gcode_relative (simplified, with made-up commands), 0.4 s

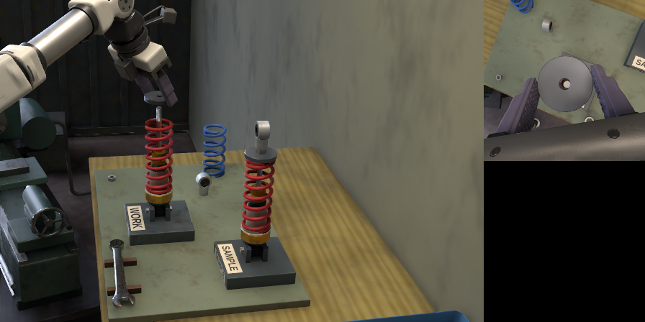R 676 22 311, 37 33 -87, 67 -74 0, 57. Base. Camera 709 -1298 798, 9 90 -43, 100 -8 5

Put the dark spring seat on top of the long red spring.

G91 G1 X-0.4 Y-0.2 Z-8.9 A0.0 B0.0 C0.0 S46.7
